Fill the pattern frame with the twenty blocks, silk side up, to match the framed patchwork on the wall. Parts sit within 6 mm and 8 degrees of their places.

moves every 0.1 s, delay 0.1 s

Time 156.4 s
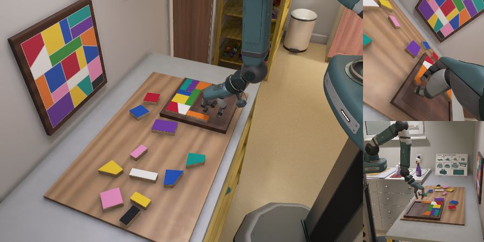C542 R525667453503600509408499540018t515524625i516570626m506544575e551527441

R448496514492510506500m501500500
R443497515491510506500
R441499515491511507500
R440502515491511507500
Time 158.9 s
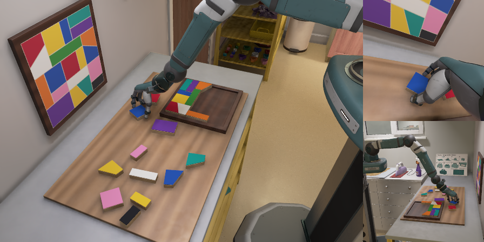C542 R460677468476595479434500575041t515508625i515585625m507544575e539556438

Ri500495500
Rt500503500i500495500
Ri500495500
Rt500498500i499500500
Rt500502500i500497500m500500499
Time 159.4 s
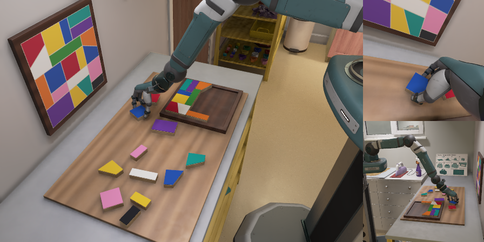C542 R460677468476595479434500575035t515511625i515579625m507544575e539556438

Rt500506499i500495499m500500497
Ri501494499
Rt500507499i501493499m500500497
Ri501493500m500500497
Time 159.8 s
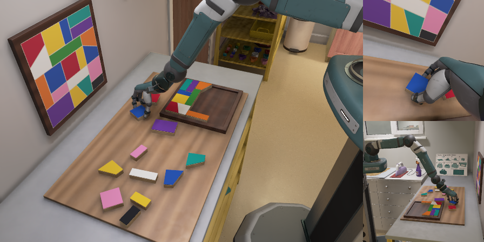C542 R460677468476595479434500575034t515512624i515578625m507544572e539556438

Rm500500497
Rm500500497
Ri500493499m500500497
R499500500501498499500
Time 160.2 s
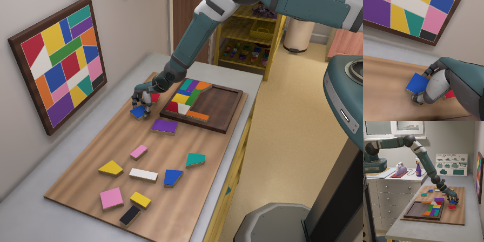C542 R460677468476595479434500575034t515512624i515578625m507544568e539556438

R499500500503496497500t501507500m500500497
R499500499505492495500
R498500499507488493500
R498500499508486492500
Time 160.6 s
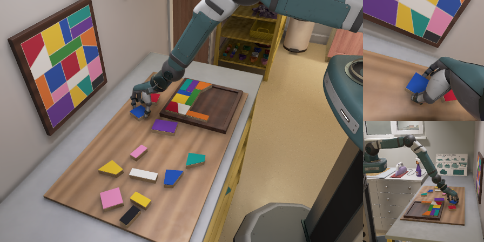C542 R460677468483597483427499568034t516512624i515577625m507544565e539556438

R498500499509485493500
R498500498509485494500
R499500498509485494500
R499500498510484494500
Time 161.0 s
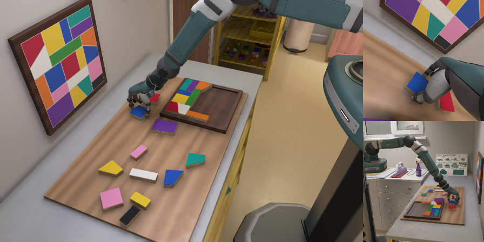C542 R460677468496600494414499550034t516512624i515578625m507544565e538556437

R499500497510484495500
R499500497510485496500
R500500497510485497500
R500500498511485497500t499507500m500501499
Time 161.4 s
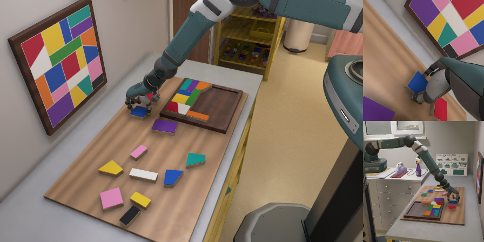C542 R460677467502600509404500528034t516512624i515578625m507544565e538556436

R500500498511485498500
R500500498511485498500
R500500498511487499500
R500501498508490500500
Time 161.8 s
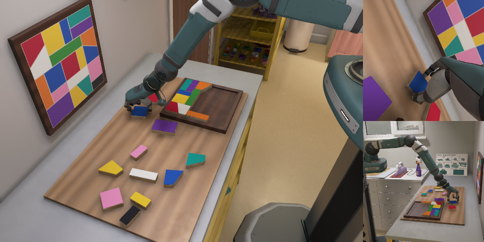C542 R460677467502596526400500506034t515512625i515578625m507545564e537556435

R501499499505494500500
R502494499
R504487500
R516480500499502500500
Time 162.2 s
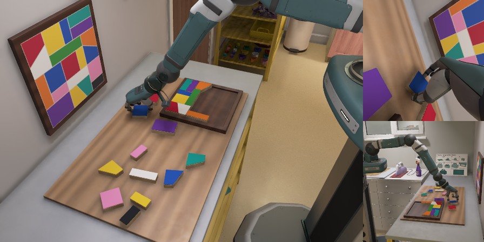C542 R460676467499595533400500498034t515512625i515578625m507545564e537554434

R531476500498505500500
R546477501496508500500
R556482502495510500500
R562490502495511500500
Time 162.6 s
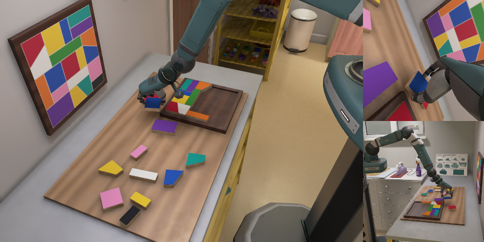C542 R476666467501596529400499507034t515512625i515578625m507545564e542540435

R564497502495512500500
R564502502495513500500
R561505503495513500500
R553506503496511500500
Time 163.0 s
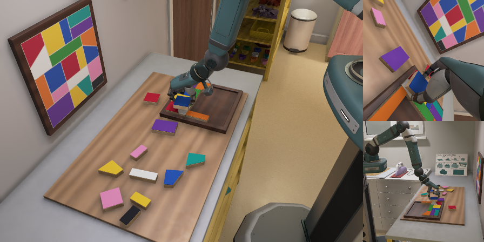C542 R503665467505598521403499525034t515512625i515578625m507545564e549529439

R543507502497509500500
R529507502498507500500
R517506502499504500500
R509504502
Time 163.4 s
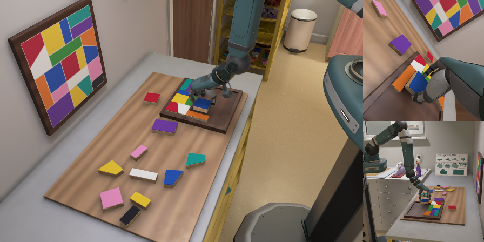C542 R519668467506598517407500537034t515512625i515578625m507545564e553528444

hold
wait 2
R499501500
R499503500501499500500
R500506501501498499500
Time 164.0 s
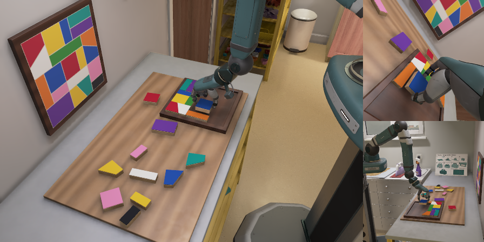C542 R520669468507598517407500537034t515512625i515578625m507545564e553529446

R500508501
R500510499501499500500
R499510497
R499508498
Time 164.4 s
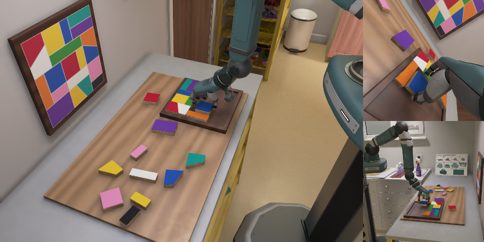C542 R520672468507598518406500535034t515512625i515578625m507545564e552532447

R500506499500500500500t500505500i501495500
Rt500502500i500498500
Rt500499500i500501500
Rt500497500i500503500
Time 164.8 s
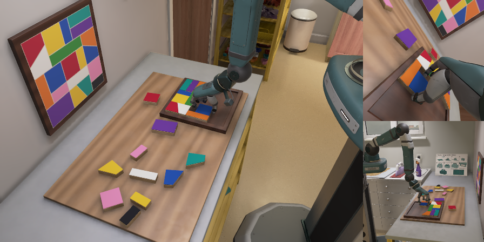C542 R520675467507598518406500535035t515511625i515578625m507545564e551535447

Rt500495500i500505500
Rt500494500i500508500m500499504
Rt500498500i500506500m500499507
Rm500499507
